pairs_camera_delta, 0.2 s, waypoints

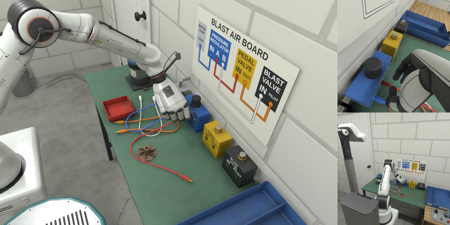R 57 6 1076, 22 52 82, 44 70 -56, 8, tips 24 46 155, 25 88 157, 9 62 105, -14 57 93, -30 55 84. Base. Camera 796, 1 -74 -67

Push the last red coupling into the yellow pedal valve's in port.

position x=-7 y=-6 z=-10 rotation rx=-2.5 ry=+2.7 rz=-1.2 grip=-1 thumb thumb_x=+0 thumb_y=+0 thumb_z=+0 index index_x=+0 index_y=-1 index_z=+0 middle middle_x=+0 middle_y=+0 middle_z=+0 ring ring_x=+0 ring_y=+0 ring_z=-1 little little_x=+0 little_y=+0 little_z=+0 | base forward=+0 left=+0 turn_left=+0.0
